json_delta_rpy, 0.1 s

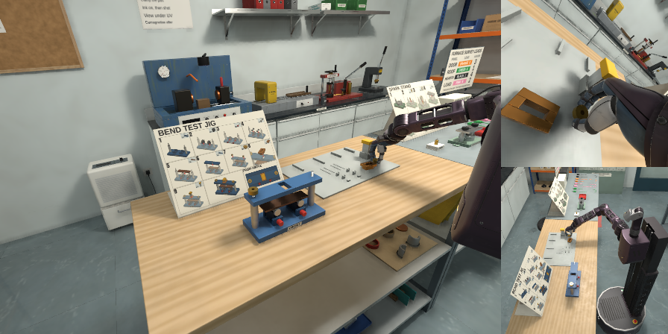R 442 -522 25, 0 0 -100, 81 -58 0, 23, tips 13 20 105, 20 55 106, 5 56 105, -8 34 55, -18 33 50. Base. Camera 115 511 472, 67 -61 -43, -69 -72 -6

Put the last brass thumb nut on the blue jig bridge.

{"arm": {"position": {"x": 0.3, "y": 8.4, "z": 9.5}, "rotation": {"roll": 0.0, "pitch": 0.0, "yaw": 0.5}, "grip": 0.10}}
